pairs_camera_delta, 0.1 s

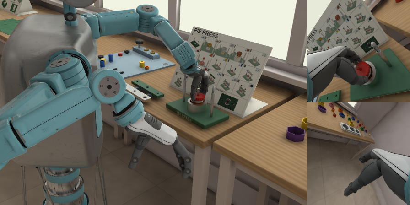R 10 142 816, -2 90 44, 99 8 -12, 96, tips 15 -12 123, 21 106 124, 4 106 125. L 178 -32 1475, -2 89 45, -61 35 -71, 48, tips 14 -13 124, 24 -75 126, 6 -77 125. Base. Camera 710, 1 -90 -44

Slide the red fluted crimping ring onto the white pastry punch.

R: position x=+0 y=+0 z=+0 | L: position x=+0 y=+4 z=+2 rotation rx=-0.1 ry=+0.1 rz=+0.0 grip=-15 thumb thumb_x=+1 thumb_y=-20 thumb_z=-3 index index_x=-1 index_y=+10 index_z=-2 middle middle_x=+0 middle_y=+9 middle_z=-2 | base forward=+0 left=+0 turn_left=+0.0
